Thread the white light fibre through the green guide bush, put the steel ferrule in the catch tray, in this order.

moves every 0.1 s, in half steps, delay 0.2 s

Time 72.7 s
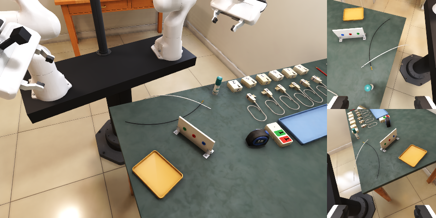C546 R428584362581557515502523403080e363514465 L561584448450574456435501576080e513513560

hold
L499500498498502497500
L499502496496508493497
L498504494492516488500
L499508491488524479493
L495510489484534472500
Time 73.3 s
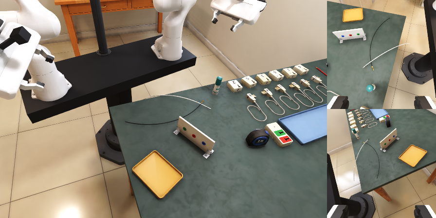C546 R428584362581557515502523403080e363514465 L561585448450575456439506579080e513513560

L493514486480542466489
L495516482479548461500
L493516483479550461485
L494518480482550462500
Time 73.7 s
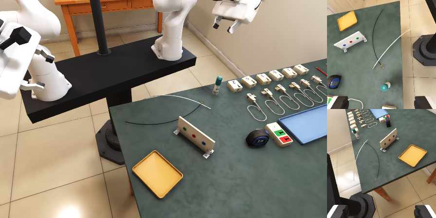C546 R428584362581557515502523403080e363514465 L560587445456580459467529590080e514513559

L492518481482552462496
L492520481484554461500
L493522483485554462496
L495522482486554464500
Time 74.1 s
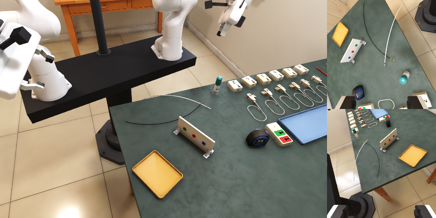C546 R428584362581557515502523403080e363514465 L559591441464585462516545588062e516513557

L495522482487556463496
L495522482487556463500
L492522481490556463497
L493524483493556464500
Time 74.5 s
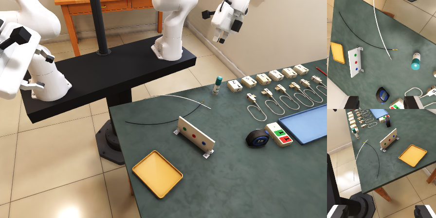C546 R428584362581557515502523403080e363514465 L557596437474590466564542564054e517512554

L495526482494558466496
L495526482495558467500
L492528481497558466496
L492528481498560468500
